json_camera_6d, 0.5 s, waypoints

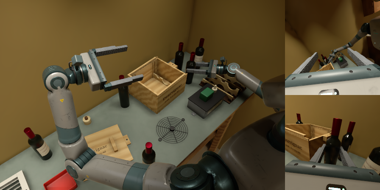R 306 -180 1331, -92 -12 37, 34 -69 63, 58. L -40 -116 737, 88 -26 41, 42 82 -39, 128. Base. Camera 989, -2 -68 -73
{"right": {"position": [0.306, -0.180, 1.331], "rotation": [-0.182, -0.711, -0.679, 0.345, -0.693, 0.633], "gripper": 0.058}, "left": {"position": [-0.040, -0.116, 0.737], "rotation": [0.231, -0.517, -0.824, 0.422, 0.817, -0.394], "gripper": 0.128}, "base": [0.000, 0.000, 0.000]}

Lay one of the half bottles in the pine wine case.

{"right": {"position": [0.311, -0.204, 1.316], "rotation": [-0.183, -0.754, -0.631, 0.354, -0.650, 0.673], "gripper": 0.048}, "left": {"position": [-0.040, -0.116, 0.737], "rotation": [0.231, -0.516, -0.825, 0.422, 0.817, -0.393], "gripper": 0.128}, "base": [0.000, 0.000, 0.000]}
